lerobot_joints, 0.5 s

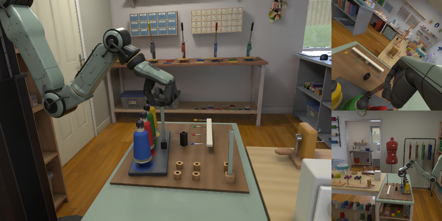R joints 1 13 123 6 -97 -7, 597 31 1038, 3 0 -100, 99 15 3, 0, tips 22 48 127, 26 61 129, 8 53 80, -14 50 71. Torso joints 722. Camera 846 -699 1282, -30 90 -31, 95 30 -4
{"j1.pos": 1.1, "j2.pos": 12.7, "j3.pos": 122.5, "j4.pos": 6.2, "j5.pos": -97.1, "j6.pos": -7.2, "grip.pos": 0, "thumb_x.pos": 21.9, "thumb_y.pos": 48.0, "thumb_z.pos": 127.5, "index_x.pos": 25.6, "index_y.pos": 61.1, "index_z.pos": 128.9, "middle_x.pos": 8.4, "middle_y.pos": 52.6, "middle_z.pos": 79.7, "ring_x.pos": -13.7, "ring_y.pos": 50.3, "ring_z.pos": 70.6, "t1.pos": 722.2}

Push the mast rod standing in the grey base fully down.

{"j1.pos": 1.1, "j2.pos": 11.5, "j3.pos": 120.5, "j4.pos": 6.0, "j5.pos": -94.6, "j6.pos": -7.6, "grip.pos": 0, "thumb_x.pos": 25.2, "thumb_y.pos": 63.2, "thumb_z.pos": 120.1, "index_x.pos": 28.7, "index_y.pos": 47.6, "index_z.pos": 121.5, "middle_x.pos": 8.4, "middle_y.pos": 53.6, "middle_z.pos": 75.9, "ring_x.pos": -13.7, "ring_y.pos": 51.0, "ring_z.pos": 68.4, "t1.pos": 720.8}
